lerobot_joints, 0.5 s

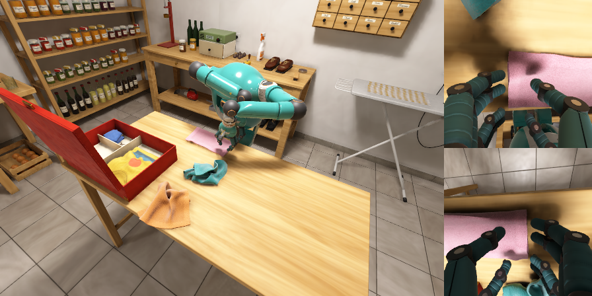R joints 149 9 -94 72 114 -84 0, 416 181 53, 10 -12 -99, 2 99 -12, 36, tips 0 -27 145, 12 26 146, -12 26 146. L joints 118 74 -74 104 -70 89 -32, 495 181 51, -11 -12 -99, 1 -99 12, 36, tips 0 27 146, 12 -26 146, -12 -26 146. Torso joints 330. Base. Camera 1244 566 714, -68 -37 -63, -51 86 5
{"right_j1.pos": 148.7, "right_j2.pos": 9.4, "right_j3.pos": -93.5, "right_j4.pos": 72.5, "right_j5.pos": 113.7, "right_j6.pos": -83.7, "right_j7.pos": 0.5, "right_grip.pos": 29, "right_thumb_x.pos": 0.0, "right_thumb_y.pos": -27.2, "right_thumb_z.pos": 145.4, "right_index_x.pos": 11.5, "right_index_y.pos": 26.2, "right_index_z.pos": 146.3, "right_middle_x.pos": -11.5, "right_middle_y.pos": 26.3, "right_middle_z.pos": 146.5, "left_j1.pos": 118.2, "left_j2.pos": 73.5, "left_j3.pos": -74.4, "left_j4.pos": 103.9, "left_j5.pos": -70.2, "left_j6.pos": 89.0, "left_j7.pos": -31.9, "left_grip.pos": 28, "left_thumb_x.pos": 0.0, "left_thumb_y.pos": 26.8, "left_thumb_z.pos": 145.5, "left_index_x.pos": 11.5, "left_index_y.pos": -26.1, "left_index_z.pos": 146.5, "left_middle_x.pos": -11.5, "left_middle_y.pos": -25.8, "left_middle_z.pos": 146.4, "t1.pos": 330.1, "forward.pos": 0.0, "left.pos": 0.0, "turn_left.pos": 0.0}

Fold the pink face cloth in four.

{"right_j1.pos": 146.3, "right_j2.pos": 8.5, "right_j3.pos": -94.3, "right_j4.pos": 72.1, "right_j5.pos": 112.5, "right_j6.pos": -82.6, "right_j7.pos": 0.4, "right_grip.pos": 29, "right_thumb_x.pos": 0.0, "right_thumb_y.pos": -27.3, "right_thumb_z.pos": 145.3, "right_index_x.pos": 11.5, "right_index_y.pos": 26.3, "right_index_z.pos": 146.2, "right_middle_x.pos": -11.5, "right_middle_y.pos": 26.5, "right_middle_z.pos": 146.4, "left_j1.pos": 115.7, "left_j2.pos": 73.7, "left_j3.pos": -75.0, "left_j4.pos": 104.8, "left_j5.pos": -72.8, "left_j6.pos": 86.2, "left_j7.pos": -32.4, "left_grip.pos": 29, "left_thumb_x.pos": 0.0, "left_thumb_y.pos": 26.9, "left_thumb_z.pos": 145.5, "left_index_x.pos": 11.5, "left_index_y.pos": -26.2, "left_index_z.pos": 146.4, "left_middle_x.pos": -11.5, "left_middle_y.pos": -26.4, "left_middle_z.pos": 146.4, "t1.pos": 330.1, "forward.pos": -0.1, "left.pos": 0.1, "turn_left.pos": 0.0}
